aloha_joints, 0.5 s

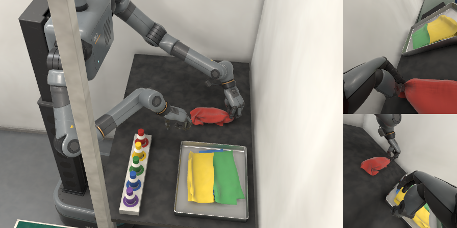R joints 4 37 -46 125 5 -68 41, 451 -84 147, 1 1 -100, 94 33 1, 50, tips 17 14 124, 27 80 125, 6 80 125, -13 40 66. L joints 33 19 -28 61 56 -45 -34, 672 121 55, 7 -8 -99, -68 72 -11, 0, tips 15 -36 123, 24 -49 124, 6 -52 122, -14 -43 56. Torso joints 795. Base. Camera 650 -1233 1492, -13 66 -74, 98 22 2
[0.585, 0.336, -0.496, 1.065, 0.976, -0.792, -0.602, 0.00, 0.015, -0.036, 0.123, 0.024, -0.049, 0.124, 0.006, -0.052, 0.122, -0.014, -0.043, 0.056, 0.072, 0.651, -0.810, 2.177, 0.079, -1.184, 0.713, 0.52, 0.017, 0.014, 0.124, 0.027, 0.080, 0.125, 0.006, 0.080, 0.125, -0.013, 0.040, 0.066, 0.795, 0.000, 0.000, 0.000]

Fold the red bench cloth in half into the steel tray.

[0.588, 0.342, -0.494, 1.057, 0.984, -0.799, -0.609, 0.00, 0.020, -0.060, 0.112, 0.023, -0.034, 0.118, 0.006, -0.046, 0.119, -0.013, -0.042, 0.056, 0.074, 0.649, -0.811, 2.176, 0.078, -1.186, 0.713, 0.52, 0.017, 0.014, 0.124, 0.027, 0.080, 0.124, 0.006, 0.079, 0.125, -0.013, 0.040, 0.067, 0.795, 0.000, 0.000, 0.000]
